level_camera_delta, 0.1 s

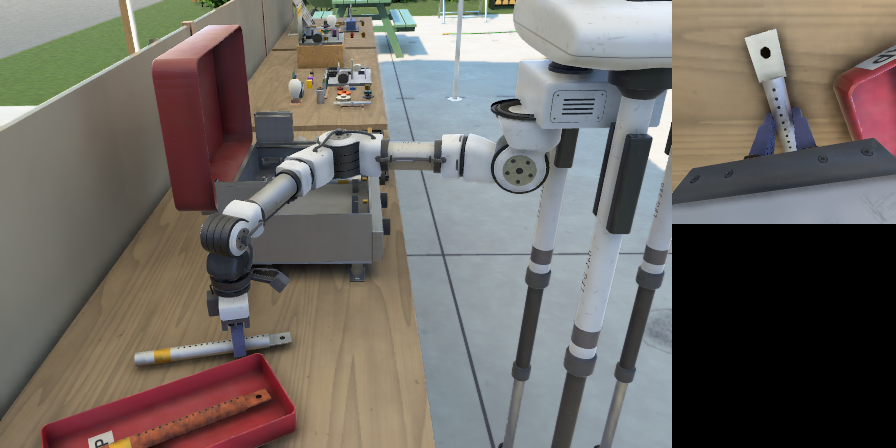R -195 661 827, -1 100 0, 19 0 -98, 23. Base. Camera 674, -1 45 89, 100 3 0

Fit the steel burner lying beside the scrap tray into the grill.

R500484500500500500477 B500500500
